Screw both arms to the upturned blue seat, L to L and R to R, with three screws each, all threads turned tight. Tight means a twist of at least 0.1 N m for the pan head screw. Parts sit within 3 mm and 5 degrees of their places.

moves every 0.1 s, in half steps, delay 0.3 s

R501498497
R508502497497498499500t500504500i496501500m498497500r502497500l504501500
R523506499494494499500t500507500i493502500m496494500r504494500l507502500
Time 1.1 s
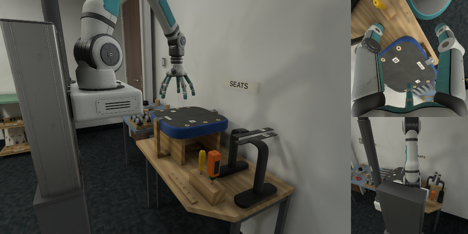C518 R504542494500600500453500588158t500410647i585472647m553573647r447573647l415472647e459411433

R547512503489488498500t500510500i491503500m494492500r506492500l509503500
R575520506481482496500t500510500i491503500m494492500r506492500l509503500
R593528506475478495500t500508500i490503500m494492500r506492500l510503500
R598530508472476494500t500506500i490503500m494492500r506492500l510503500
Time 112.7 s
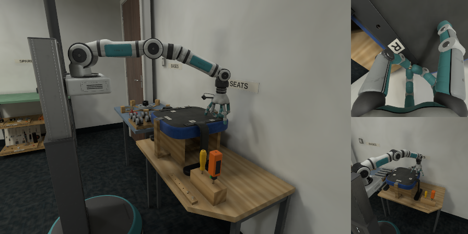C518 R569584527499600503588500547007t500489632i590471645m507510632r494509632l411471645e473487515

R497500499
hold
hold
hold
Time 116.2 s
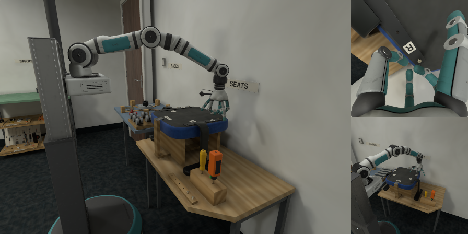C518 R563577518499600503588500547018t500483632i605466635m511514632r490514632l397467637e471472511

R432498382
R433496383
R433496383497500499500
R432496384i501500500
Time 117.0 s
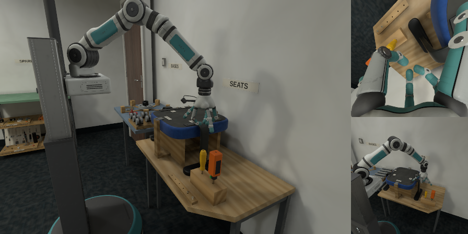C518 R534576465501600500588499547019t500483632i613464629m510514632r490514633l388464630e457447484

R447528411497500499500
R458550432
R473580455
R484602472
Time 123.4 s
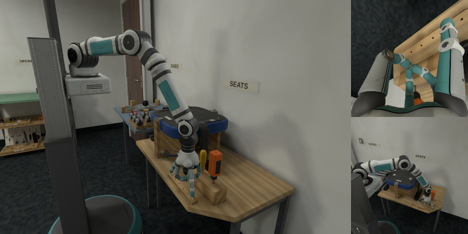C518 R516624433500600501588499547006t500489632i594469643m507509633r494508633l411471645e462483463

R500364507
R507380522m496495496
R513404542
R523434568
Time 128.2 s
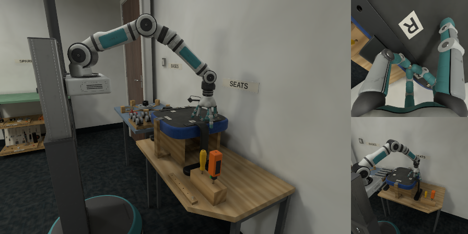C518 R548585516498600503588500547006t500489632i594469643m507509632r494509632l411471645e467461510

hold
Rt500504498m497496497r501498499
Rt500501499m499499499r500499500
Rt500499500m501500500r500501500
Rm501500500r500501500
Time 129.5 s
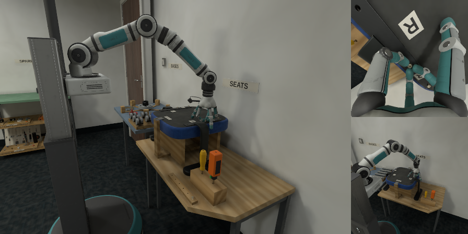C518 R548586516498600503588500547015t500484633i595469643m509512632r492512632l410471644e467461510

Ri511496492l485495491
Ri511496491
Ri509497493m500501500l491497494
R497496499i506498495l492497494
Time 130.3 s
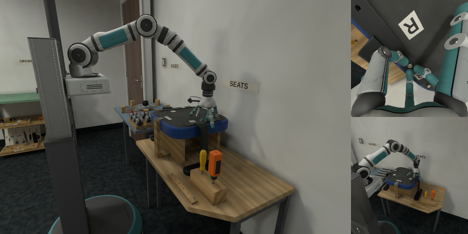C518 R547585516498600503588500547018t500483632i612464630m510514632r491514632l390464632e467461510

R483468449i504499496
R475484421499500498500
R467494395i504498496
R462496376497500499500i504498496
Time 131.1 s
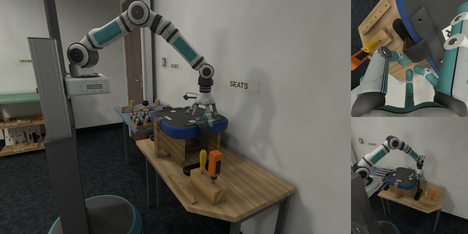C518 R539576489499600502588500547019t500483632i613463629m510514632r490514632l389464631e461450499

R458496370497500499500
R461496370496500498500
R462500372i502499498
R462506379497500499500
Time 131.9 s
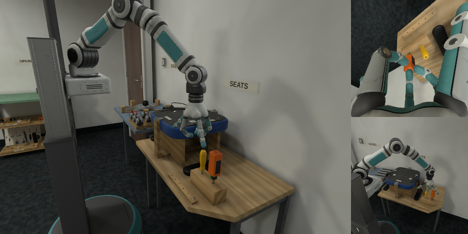C518 R522578432501600499588499547019t500483632i613463629m510514632r490514632l389464631e453450469

R494620487
R496628498
R501628504
R506620506
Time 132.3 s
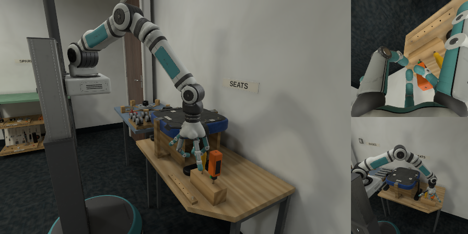C518 R520599423501600499588500547019t500483632i613463629m510514632r490514632l389464631e457465462

R510608508
R510594508
R507568507
R505542504
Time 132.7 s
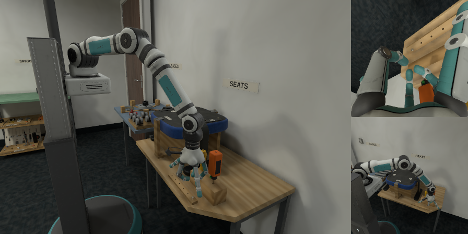C518 R521623424501600498588500547019t500483632i613463629m510514632r490514632l389464631e461482460

R502518503
hold
hold
hold
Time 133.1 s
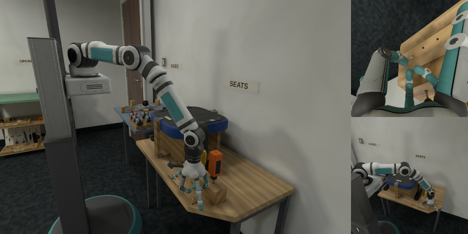C518 R523636425501600498588500547019t500483632i613463629m510514632r490514632l389464631e462498461

hold
hold
R498496501
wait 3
R498506501
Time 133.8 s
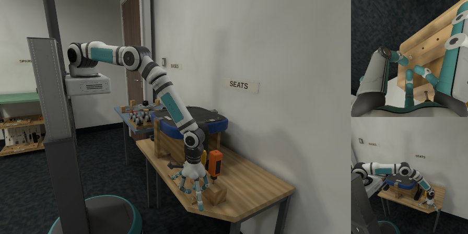C518 R523636425501600498588500547019t500483632i613463629m510514632r490514632l389464631e462498461

R498516501
R497528502
R498534501
R498532501
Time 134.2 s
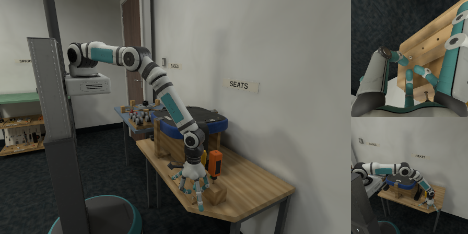C518 R523638425501600498588500547019t500483632i613463629m510514632r490514632l389464631e462501461

R498522501
R498514501
R498512501
hold
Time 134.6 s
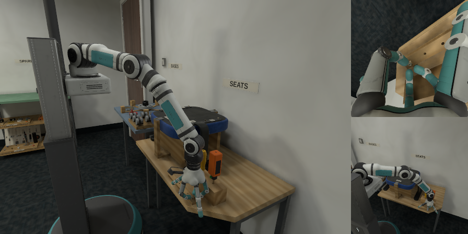C518 R523645425501600498588500547019t500483632i613463629m510514632r490514632l389464631e462508462

hold
R497498499r500500501
Rt500501500m499499500r501499500l499499498
Rt500505500m497496500r503497500
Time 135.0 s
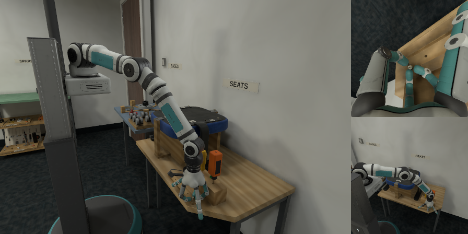C518 R523647425501600498588500547019t500483632i613463629m510514632r490514632l389464631e461510462

Rr503496500
Rt500505500m497496500r503496500
Rt500505500m497496500r503496500
Rt500499500m500501500r503496500
Rt500501499m500499499r500499499
Rt500503498i499501501m498498498r501499498l497499497
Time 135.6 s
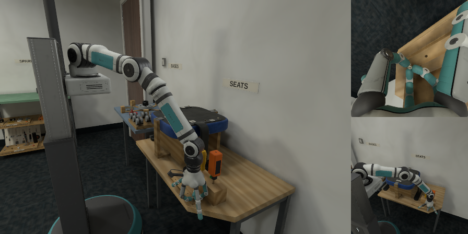C518 R523647425501600498588500547009t500488633i613463629m508511632r493510633l391464633e461510462

Rt500506496i495502504m497496497r502498497l500501500
Rt500504498i493502506r502498498l503501503
Rt500503498i494502505l504502503
Ri494502505l504501503
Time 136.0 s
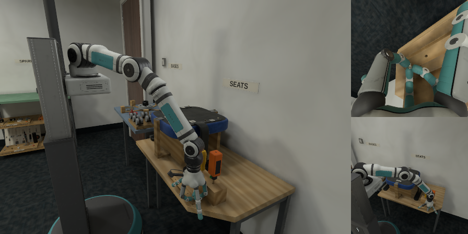C518 R523647425501600498588500547008t500489632i612464630m507510632r493509632l392465633e461510462

Ri494502505m498497498l504501503
Ri494502504l505502504
Ri494502504l503501502
Ri495502503m498496498l501500501
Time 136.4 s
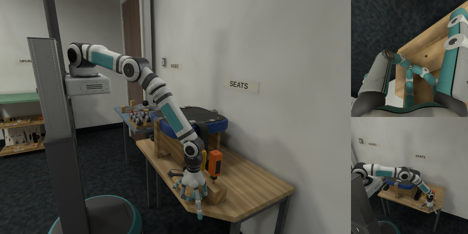C518 R523647425501600498588500547007t500489632i605466636m507510632r494509632l397467638e461510462

R498494501i494502504
R498488501i494502503
R498484501t500504497m498496497
R499480498i497501501r502497498
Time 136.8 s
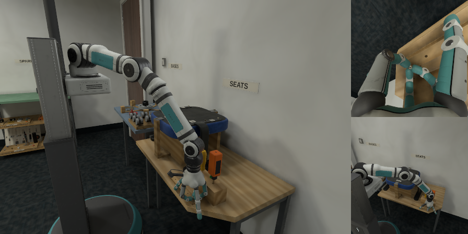C518 R523647425501600498588500547007t500489632i598468641m507510632r494509632l401468641e461510462

R499474498i496501502
R497464499
R492444498501500502500m497496497l501500500
R488422496504500502500
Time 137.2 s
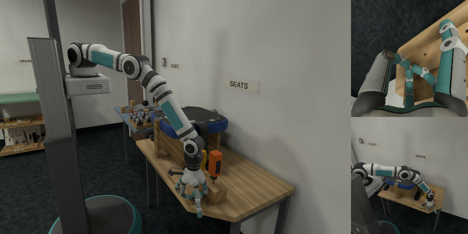C518 R523644425501600498588500547007t500489632i592470644m507510632r494509632l400467640e462507462

R487398494507500503500l502501501
R487378494508502505500m497495496r503497497l505502503
R491368497l505502503
R494366499
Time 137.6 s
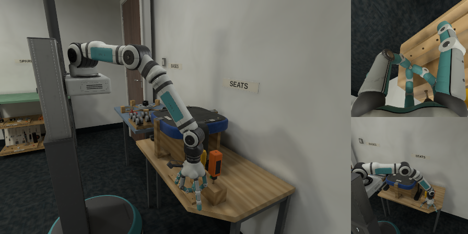C518 R522633425501600499588500547007t500489632i589471645m507510632r494508632l401468640e462495461

R496366501t500505497r502498498l503501502
R496368505
R498382518
R498402537
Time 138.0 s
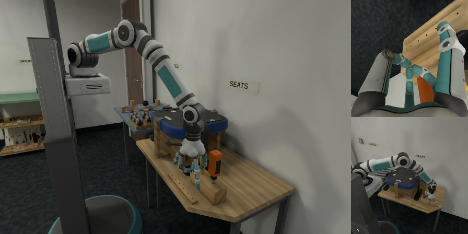C518 R520603424499600502589500546006t500489632i589471645m507510632r494508632l406469643e457467462

R497428562l499500499
R499450582
R498474606
R499490623t500505496l502501501
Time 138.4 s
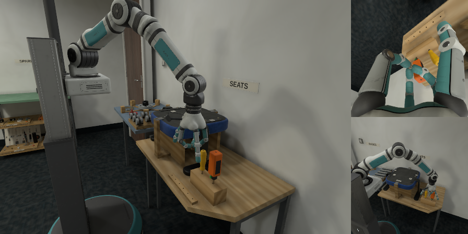C518 R520582428499600502589500546006t500489632i589471645m507510632r494508632l408470644e453454466

R497498631
R498500633
R497500631
R496500629
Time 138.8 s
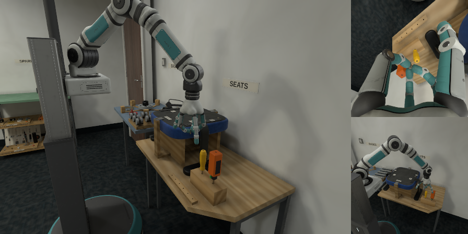C518 R520575453499600502589500546006t500490632i589471645m507510632r494508632l408470644e452442481

R497500626
R497504619
R497510595
R497518569
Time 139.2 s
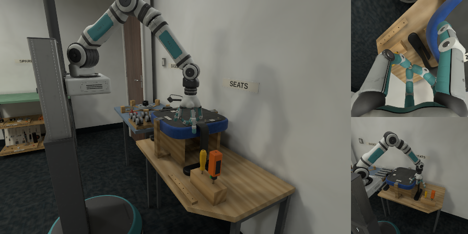C518 R520576477499600502589500546006t500490632i589471645m507510632r494509632l409471645e452439491

R497524540
R499524520
R498514508
hold
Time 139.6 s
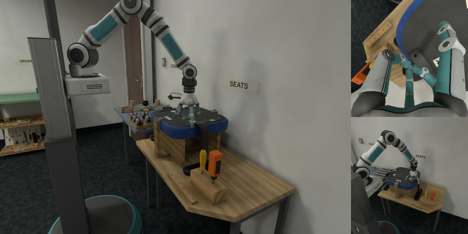C518 R520579499498600502589500546006t500490632i589471645m507510632r494509632l409471645e454440502

hold
hold
hold
R499498498
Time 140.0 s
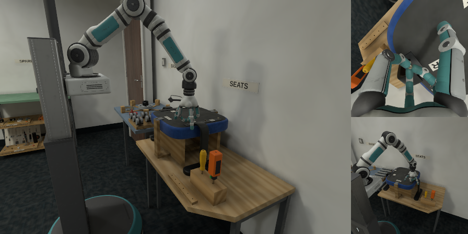C518 R520582501499600502589500546006t500490632i589471645m507510632r494509632l409471645e455441503

hold
R498500497
hold
R499498498
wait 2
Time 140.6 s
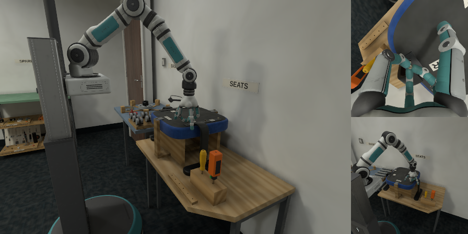C518 R520582501499600502589500546006t500490632i589471645m507510632r494509632l409471645e455441502

R497502499
R499506498
R499508498
R497508499
R497506499
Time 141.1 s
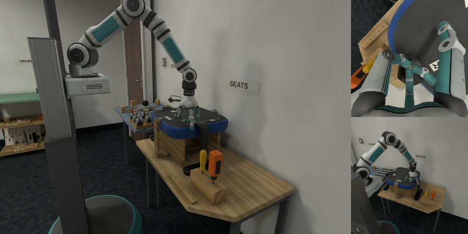C518 R520583501499600502589500546006t500490632i589471645m507510632r494509632l409471645e456442502

R500502500
R500500500m497494495r502499499l501500500
hold
R497500499
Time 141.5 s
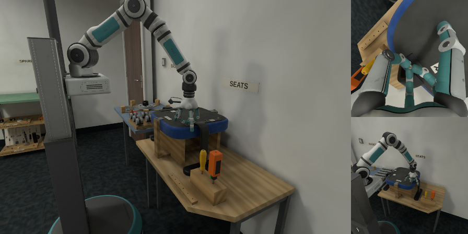C518 R521584501499600502589500546006t500490632i589471645m507510632r494509632l409471645e457443502

hold
hold
hold
hold
hold
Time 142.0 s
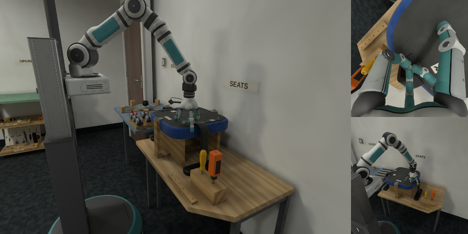C518 R521584501499600502589500546006t500490632i589471645m507510632r494509632l410471645e457443502

hold
R498498501
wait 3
R494500499
R493502500
R494502499
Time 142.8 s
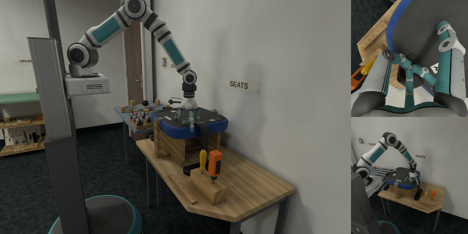C518 R521584501499600502589500546006t500490632i589471645m507510632r494509632l410471645e457443502

R497502499
R499504498
hold
hold
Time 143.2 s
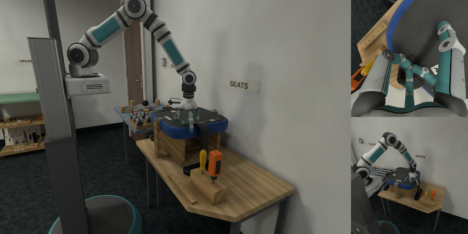C518 R520585501499600502589500546006t500490632i589471645m507510632r494509632l410471645e457443502

hold
Rt500502498m498497498r501499499
Rt500499500i500499500m500499500r500499500
Ri500499500m500501500r500501500
Ri499500500m501501500r499501500
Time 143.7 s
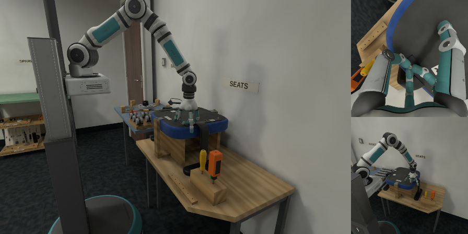C518 R520586501498600503589500546007t500489632i590471645m507510632r494509632l410471645e457443502

Rt500500499i499500500
Rt500499499m501501499r499501499
Rt500495499m503504499r497504499
Rt500495500i500500501r498504500
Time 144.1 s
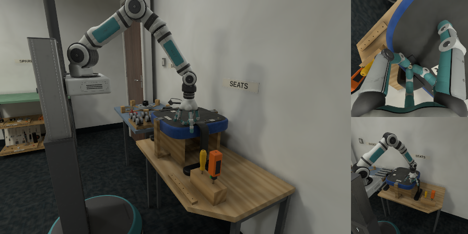C518 R520586501498600503589500546010t500488633i590471645m508511633r493510633l410471645e457444502

Rt500497500m501502500
Rm500500501
hold
hold
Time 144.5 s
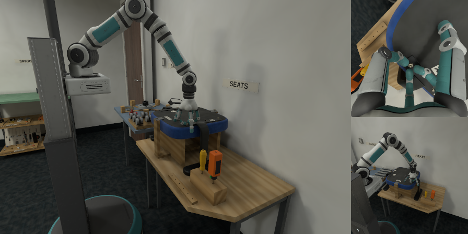C518 R520586501498600503589500546018t500483632i590471645m511514632r491513632l410471645e457443502

R498490501
R498478501
R497458499i503499498r499500500l497499499
R497446499t500500501i512496492l488496493
R497452499i515495490l485495491
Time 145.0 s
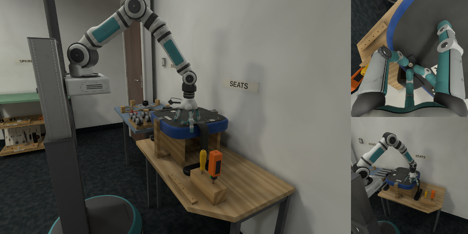C518 R520584501498600503589500546018t500483632i590471646m510514633r491514632l410471645e456442502

R498468501i516495489l487496491
R500484500i511496491l489496491
Ri508498494l492497493
Ri505499496l494498495
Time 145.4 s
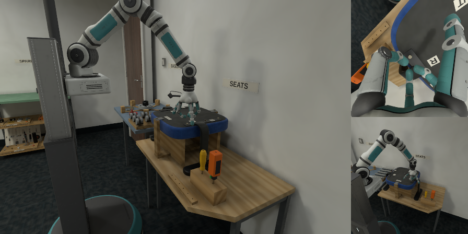C518 R520575501499600502589500546018t500483633i604466636m510514633r490514632l396466637e452437503

R497498499
Rt500499500r500501500
Rt500491507i496501503m505507507r495507507l504501503
Rt500472515i488504510m518525517r482525517l512504510
Rt500447516i479506514m533545516r467545516l520507514
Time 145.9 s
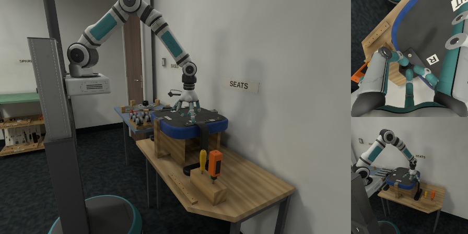C518 R520574501499600502589500546018t500483633i613464629m510514633r490514632l387463629e452437503

Rt500442507i478507513m533546507r466546507l522507513
Rt500459498i484505508m525535497r474535497
Rt500479495
Rr494508497
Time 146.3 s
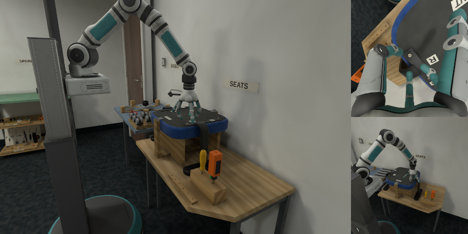C518 R520574501499600502589500546077t500453649i602467638m527537649r473537649l398467638e452436503

hold
hold
Rt500499500
R498498497t500504500i497501500m499499500r502498500l503501500
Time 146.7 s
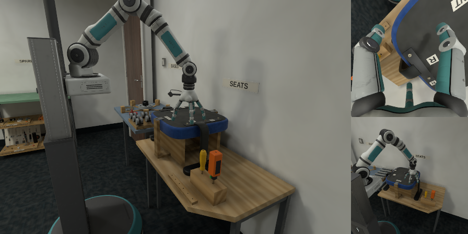C518 R520574501499600502589500546158t500411646i586472646m552572647r448572646l413472646e452437503

R505496485t500508500i494502500m497496500r504495500l506502500
R511496469500502500500t500511500i492503500m495493500r505493500l508503500
R523496440500504500500t500510500i491503500m494492500r506492500l509503500
R535494410499506498500t500508500i490503500m494492500r506492500l510503500
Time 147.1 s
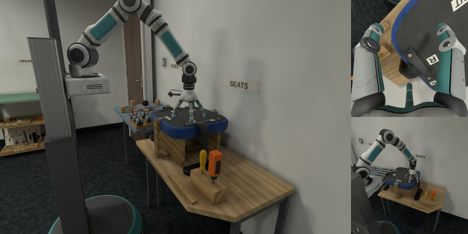C518 R520574501499600502589500546158t500411646i585472646m552572647r448572646l415472646e452437502

R543492391499508498500t500506500i490503500m494492500r506492500l510503500
R545492382499508498500t500504500i490503500m494491500r506492500l510503500
R546492380497508499500t500505500i490503500m493491500r506491500l510504500
R546490380497508499500t500506500i489503500m493491500r507491500l511504500
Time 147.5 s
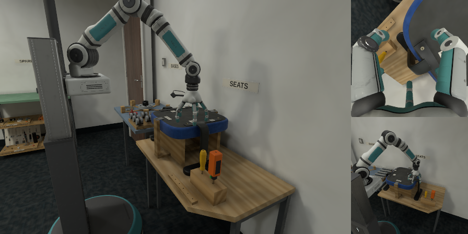C518 R525573489499600502590500544137t500425647i574476647m545562647r455562647l426476647e453439497

R546490380497508499500t500507500i489504500m493491500r507491500l511504500
R547492381499508498500t500508500i489504500m494491500r507491500l511503500
R543498391498508497500t500508500i489504500m493491500r507491500l511503500
R538506404496506498500t500508500i489503500m493490500r507490500l511503500
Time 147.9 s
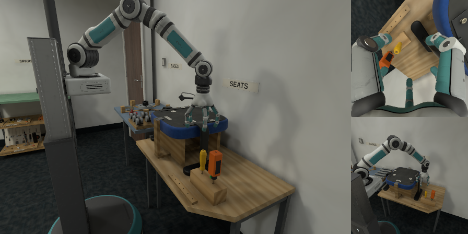C518 R535572463499600502592500539115t500431647i561480647m537552647r462552647l439480646e457448485

R524520434497504499500t500508500i490503500m494491500r506492500l510503500
R512532464t500509500i495501500m497496500r503496500l505502500
R503536486499502498500t500510500i496501500m498497500r502497500l504502500
R499532498i499500500r500499500l501500500
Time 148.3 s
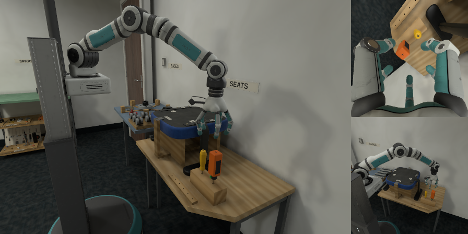C518 R545572437499600500594500533087t500442647i546485647m528539647r472539647l453485647e462465472

R499518503t500503500i493502499m496494499r504494499l507502499
Rt500501500i499501500m500499500r500499500l501500500
Rt500504500
Rt500504499i497501499m498498499r502498499l503501499
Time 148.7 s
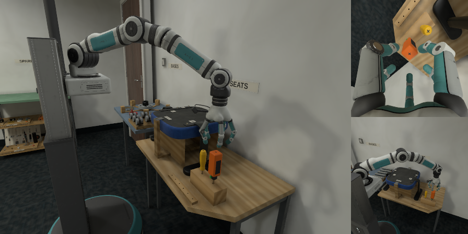C518 R546579434499600500595500532075t500452647i542486647m526536647r474536647l458486647e463471471

Rt500503500i501499500m501501500r500501500l499500500
hold
hold
R497496502
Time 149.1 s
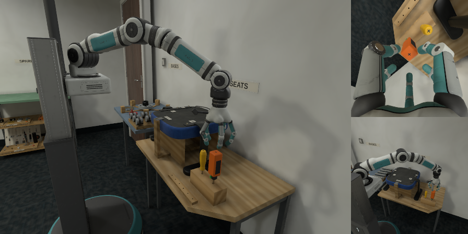C518 R547580434500600500595500532068t500456646i539487646m524533646r476533646l461487646e463471471

Ri501500500m500501500r499501500
hold
R496498501
hold
R497506499
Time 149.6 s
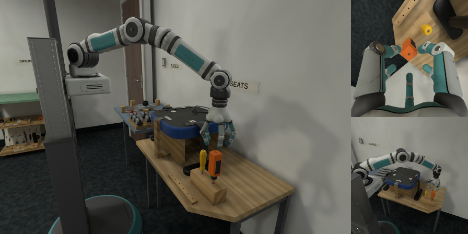C518 R546580434500600500595500532070t500457647i541486646m525535647r474535646l459487646e463471471

R498520501
R498538501
R500554500
R500570500
R498578501
